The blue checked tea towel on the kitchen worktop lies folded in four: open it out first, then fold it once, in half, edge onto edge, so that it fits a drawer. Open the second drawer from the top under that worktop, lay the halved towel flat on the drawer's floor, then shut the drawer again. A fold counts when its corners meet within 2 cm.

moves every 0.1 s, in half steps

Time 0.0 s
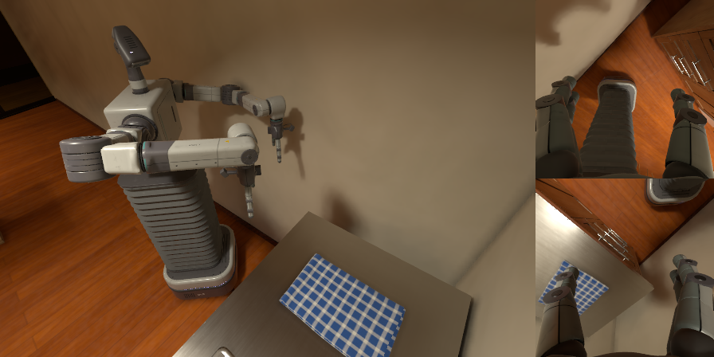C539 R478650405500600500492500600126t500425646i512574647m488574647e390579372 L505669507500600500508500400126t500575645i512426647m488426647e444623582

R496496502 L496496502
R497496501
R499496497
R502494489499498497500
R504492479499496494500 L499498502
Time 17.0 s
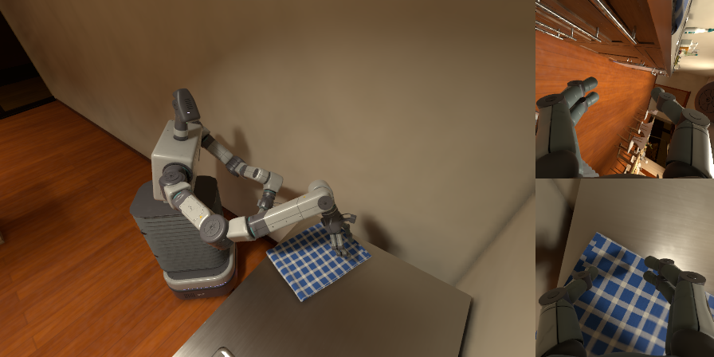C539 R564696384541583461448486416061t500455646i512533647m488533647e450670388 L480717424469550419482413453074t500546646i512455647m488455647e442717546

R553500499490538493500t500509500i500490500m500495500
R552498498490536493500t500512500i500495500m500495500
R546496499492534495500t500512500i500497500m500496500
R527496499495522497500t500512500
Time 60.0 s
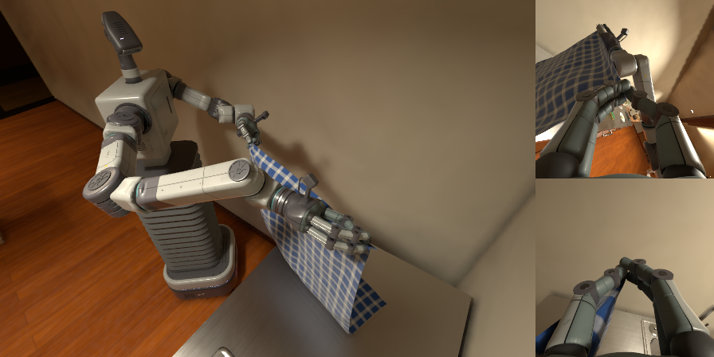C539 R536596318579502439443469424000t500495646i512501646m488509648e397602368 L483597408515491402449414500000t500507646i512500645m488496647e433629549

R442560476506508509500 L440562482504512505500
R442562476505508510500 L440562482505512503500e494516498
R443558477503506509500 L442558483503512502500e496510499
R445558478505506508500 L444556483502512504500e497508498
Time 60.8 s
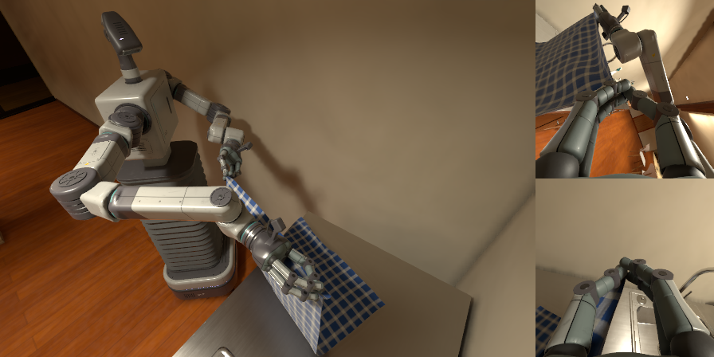C539 R517619308573513433440466428000t500495646i512501646m488509648e381599364 L463620400502496400453412503000t500507646i512500645m488496647e431636550

hold
L495496504
hold
hold
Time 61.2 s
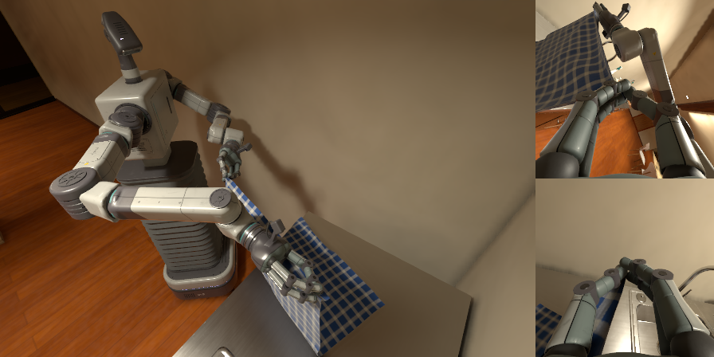C539 R517620309573514433440466428000t500495646i512501646m488509648e381599364 L463620400502496400453412503000t500507646i512500645m488496647e431636550

hold
R497494501 L496494502
L497494501
hold
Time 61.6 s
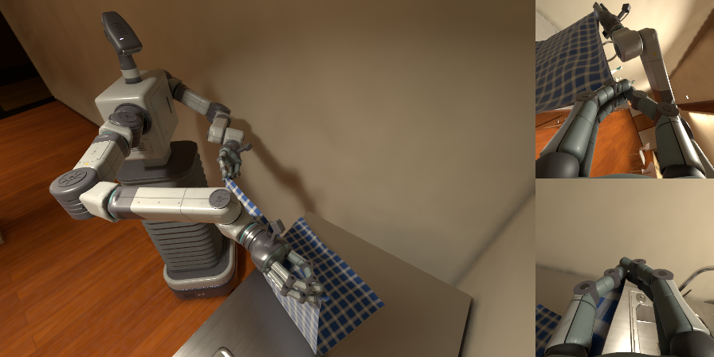C539 R517619308573514433440466428000t500495646i512501646m488509648e381599364 L463620400502496400453412503000t500507646i512500645m488496647e431636549

hold
hold
hold
hold
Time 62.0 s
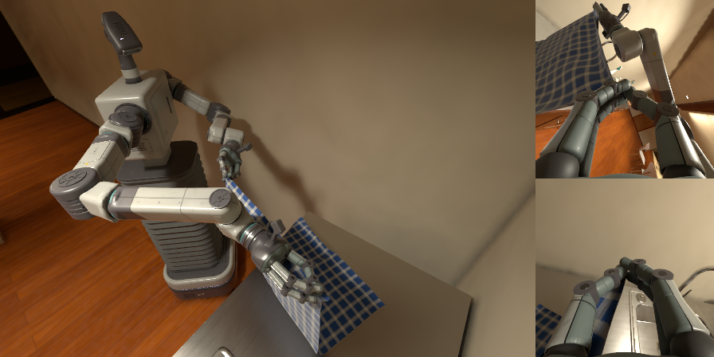C539 R517619308573514433440466428000t500495646i512501646m488509648e381599364 L463620400502496400453412503000t500507646i512500645m488496647e431636549

hold
hold
hold
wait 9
R512514508 L514516512502496501500
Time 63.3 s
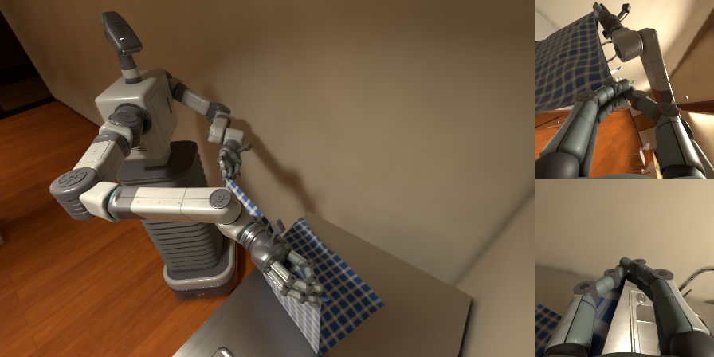C539 R517619308573514433440466428000t500495646i512501646m488509648e381599364 L463620400502496400453412503000t500507646i512500645m488496647e431636549

R525534514501498503500 L532534521503492502500
R534548517501496506500 L544546524506490502500
R532544516501496506500 L544546524506490502500
R530544517503498507500 L541546522508490503500
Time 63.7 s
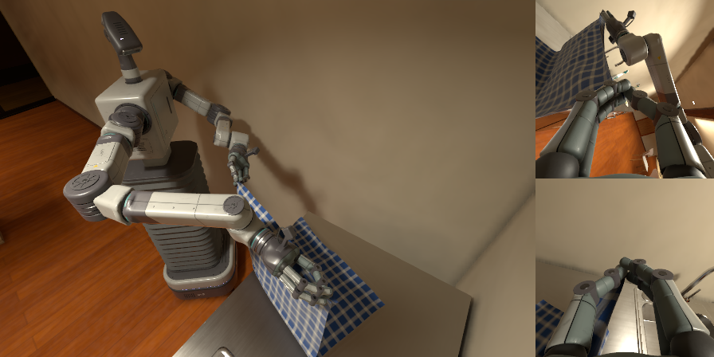C539 R524628311574517435442465426000t500495646i512501646m488509648e387602365 L472629404508500400454411497000t500507646i512500645m488496647e430639551

R530544517503498507500e543510511 L538544522508490503500e499502504
R528542519501496506500e547502512 L533540522506492502500
R530536520501496503500e549492513 L535540523506492502500
R532540521501496506500e554490516 L535538523506492502500
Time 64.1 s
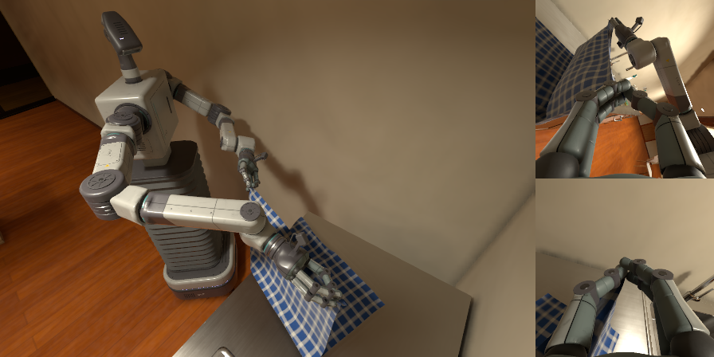C539 R530638314574521436445464424000t500495646i512501646m488509648e395603367 L480638408514505401456411490000t500507646i512500645m488496647e430639553

R535540523501496506500 L537542524506490502500
R535544523500496507500 L538544525505490503500
R535548523502496508500 L537546524505490503500
R537546524503496507500 L536546526507490504500
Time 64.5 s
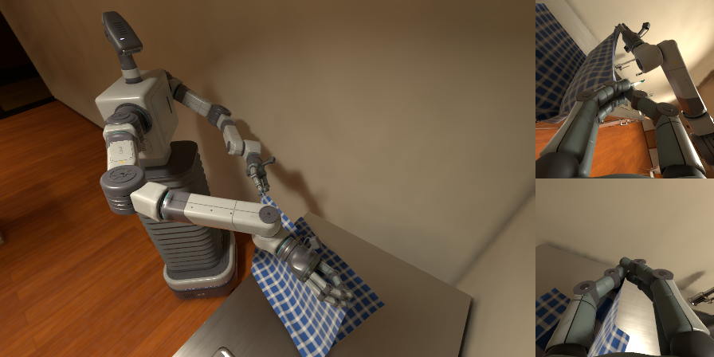C539 R539647318575525439449462423000t500495646i512501646m488509648e405603371 L489648412520509402459410483000t500507646i512500645m488496647e430641554

R537546527501496506500 L536546526508490503500
R539546528501496506500 L537544527506492502500
R538544525501496506500 L536542526505492503500
R535538523501496506500 L534538525505492503500
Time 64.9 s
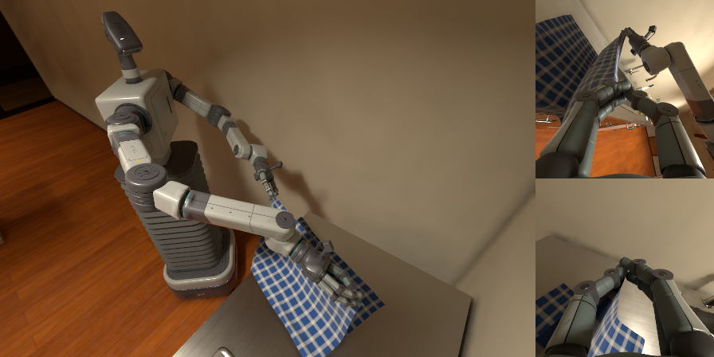C539 R547658323576529441453461421000t500495646i512501646m488509648e416607377 L498659417526514404462410477000t500507646i512500645m488496647e429641554

R527532520501496506500 L526532519505492503500
R515518514 L516518513
R503506509 L503506507
hold
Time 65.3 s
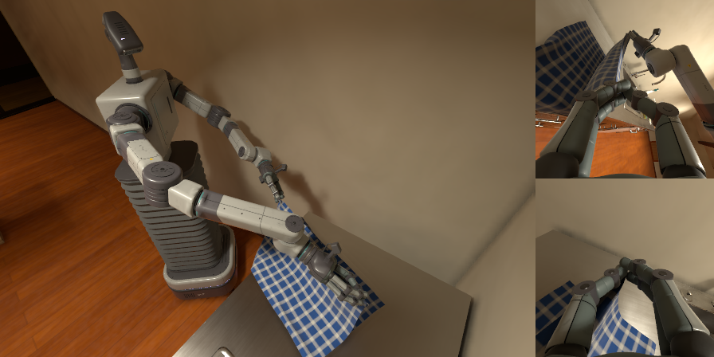C539 R552664326576531443456460420000t500495646i512501646m488509648e421609382 L503664419529516406464410473000t500507646i512500645m488496647e429641553

hold
hold
hold
hold
hold
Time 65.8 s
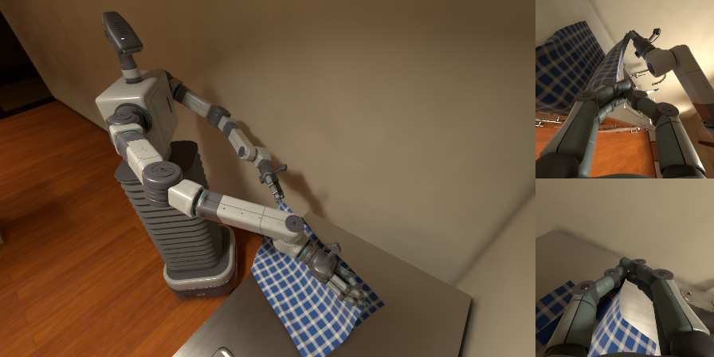C539 R552664326576531443456460420000t500495646i512501646m488509648e421609382 L503664419529517406464410473000t500507646i512500645m488496647e429641553

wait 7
R496494502 L495494504
hold
Re505506503 Le507502500
Re503510499 Le509508504
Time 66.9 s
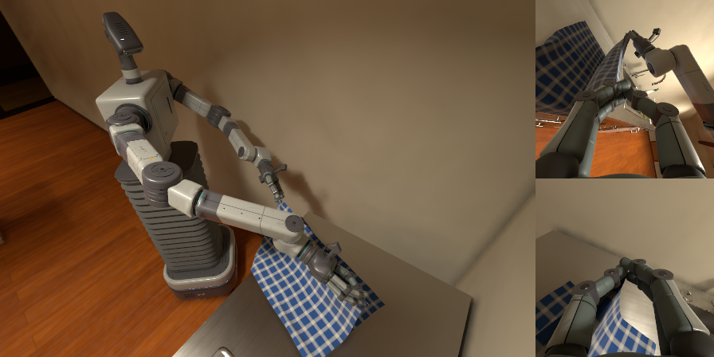C539 R552663326576531443456460420000t500495646i512501646m488509648e421609382 L502664419529517406464411473000t500507646i512500645m488496647e429641553

Re501516496 L495496504e508518503
R498490503e497516493 Le504524501
Re497518493 Le504530501
Re495522492 Le504536501
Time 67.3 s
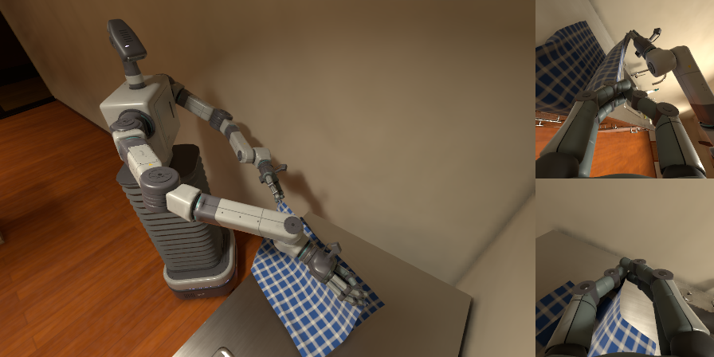C539 R552663326576531443456460420000t500495646i512501646m488509648e420612379 L502664419529517406464411473000t500507646i512500645m488496647e431647555

Re495524492 Le506540499
Re495528490 Le506544499
Re495530490 Le508544498
Re493532488 L496492502e509544497
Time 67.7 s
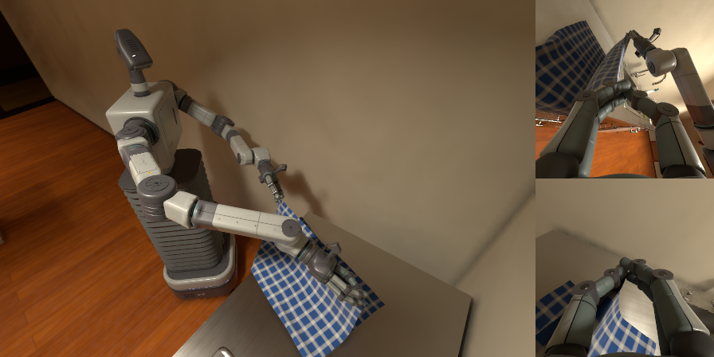C539 R552663326576531443456460420000t500495646i512501646m488509648e417617377 L502664419529517406464411473000t500507646i512500645m488496647e432656556

Re495534490 Le509544497
Re495534490 Le510544495
Re497534491 Le512542496
Re497536491 Le513542494
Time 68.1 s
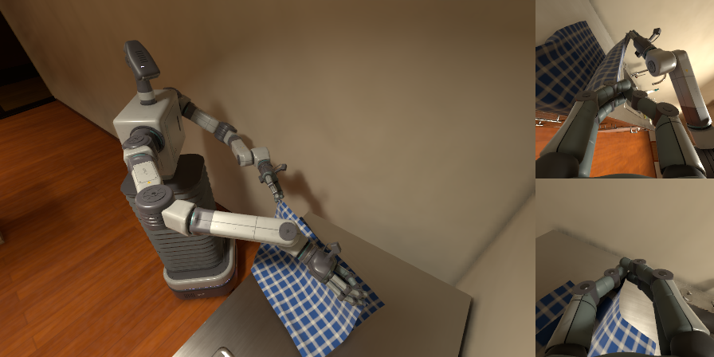C539 R552663326576531443456460420000t500495646i512501646m488509648e415624374 L502664419529517406464410473000t500507646i512500645m488496647e434666556

Re497538493 Le515540495
Re497538493 Le516540494
Re500540493 Le517540492
Re500540493 Le517540492
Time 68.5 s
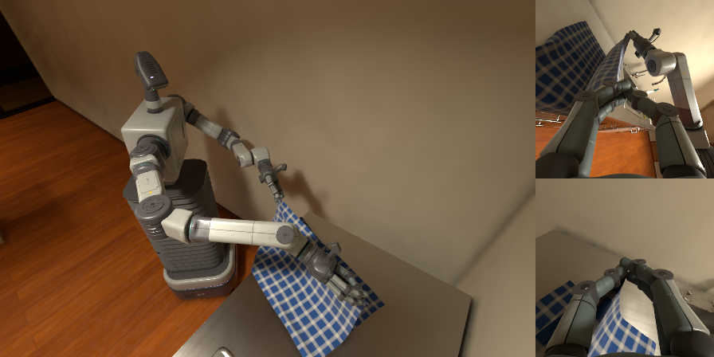C539 R552663326576531443456460420000t500495646i512501646m488509648e413632372 L502664419529517406464410473000t500507646i512500645m488496647e437676555

Re502542494 L496494502e519538493
R496496502e502544494 Le520538492
Re503542495 L496496502e520538492
Re505542496 Le521536490
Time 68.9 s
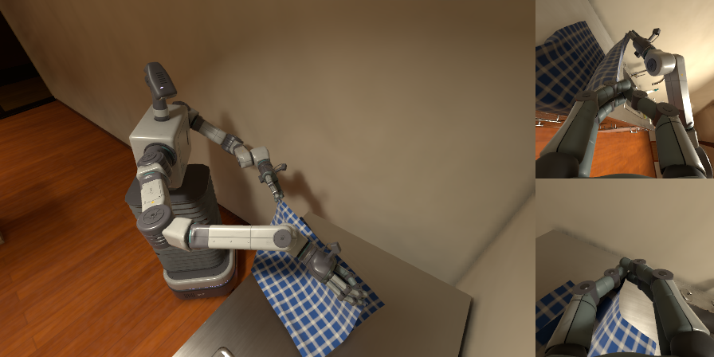C539 R552663326576531443456460420000t500495646i512501646m488509648e412640370 L502664419529517406464410473000t500507646i512500645m488496647e440685554

Re507538497 L498498503e518530490
R498496503e507532500 Le515524491
Re507524500 Le513518492
Re509520501 L496498502e512514493
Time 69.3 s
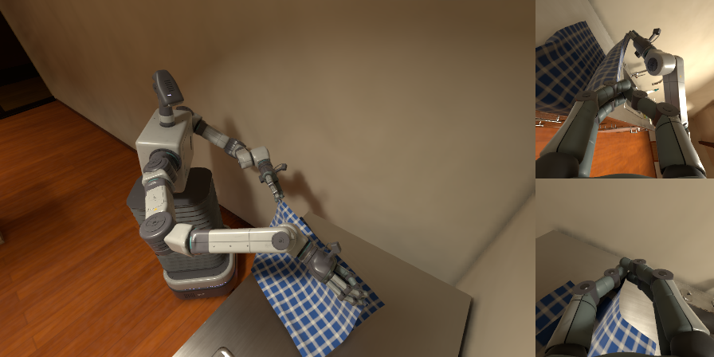C539 R552663326576531443456460420000t500495646i512501646m488509648e412647369 L502663420529517406464411473000t500507646i512500645m488496647e444691554

R498498503 Le509510494
R498500503
hold
hold
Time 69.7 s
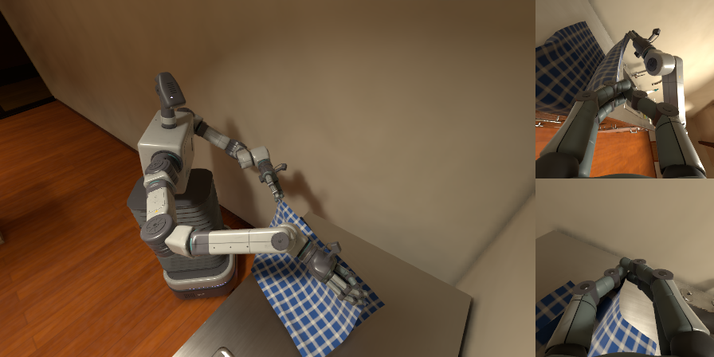C539 R552663326576531443456460420000t500495646i512501646m488509648e412649369 L502663419529516406464411473000t500507646i512500645m488496647e445692553

hold
hold
R499498502
hold
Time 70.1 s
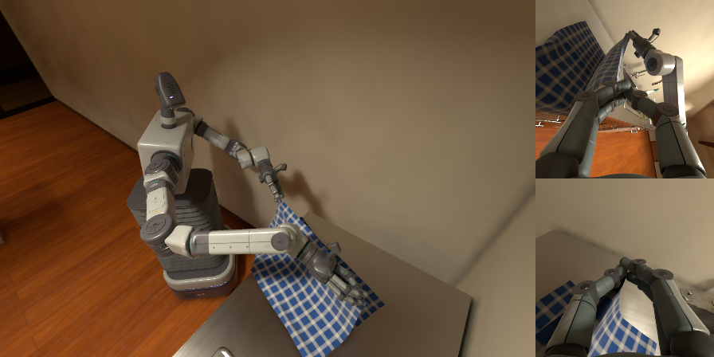C539 R552663326576531443456460420000t500495646i512501646m488509648e412649369 L502664419529517406464411473000t500507646i512500645m488496647e445692553

hold
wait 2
R473478490499502497500 L472478489497504498500
R452458475499504494500 L448456473493510496500
R437444468497504493500 L434444466492512495500
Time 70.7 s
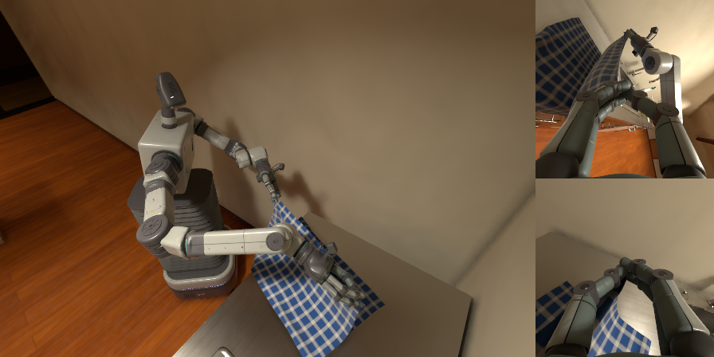C539 R547659323576529442454461421000t500495646i512501646m488509648e408649368 L498660417526514404462410477000t500507646i512500645m488496647e444692551

R439446469497504493500 L435444467491512496500e502486475
R440446471497506493500 L435444467491512496500e503484473
R443448470497506493500 L440448468491512496500
R443444470497506493500 L438444467491514496500e502472475
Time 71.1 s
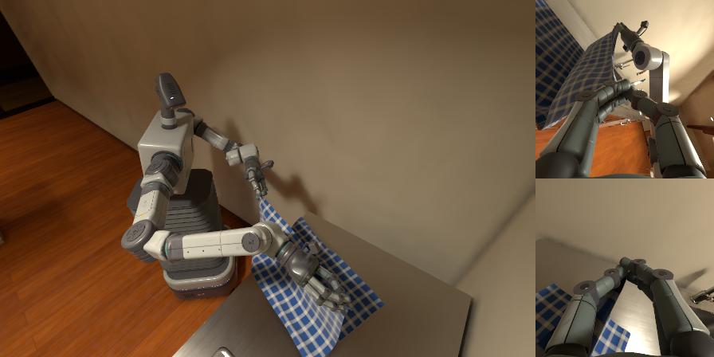C539 R536649317575525438449461423000t500495646i512501646m488509648e399651365 L485649409518507402458410485000t500507646i512500645m488496647e444690546

R438444467497506493500 L435444467491514496500e511458483
R439444469497504493500 L434444466492512495500e516452487
R440446471497504493500 L435448467491512496500e518446488
R443448470497506493500 L438446467491512496500e522434493
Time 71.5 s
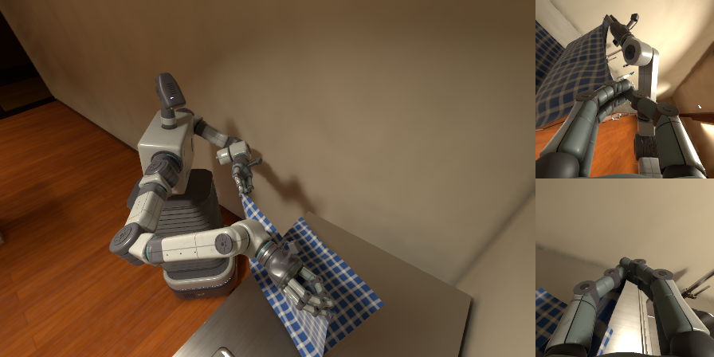C539 R523638310574520436445462425000t500495646i512501646m488509648e390653364 L472638402509501400455411495000t500507646i512500645m488496647e446681544

R445448471497506493500 L444448473491514496500e521426497
R463466483 L464468486495510497500e513450499
R486486496 L487488498498504499500
R516518513501500503500 L512518510504494501500
